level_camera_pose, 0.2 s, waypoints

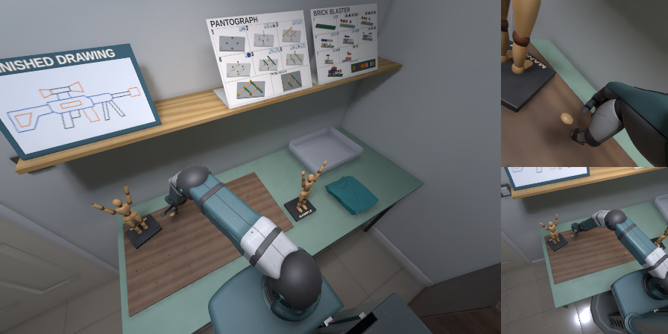R -415 904 530, -5 100 -7, -67 2 74, 21, tips 15 22 124, 15 72 126, 6 44 73. Base. Head -28 47. Camera 947, 0 73 68, 100 0 0
R396726383495600493433502574021t500500500i500500500m500500500 B500500500 E500500

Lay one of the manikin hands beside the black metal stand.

R396726382495600493433502574019t500501500i500499500m500500501
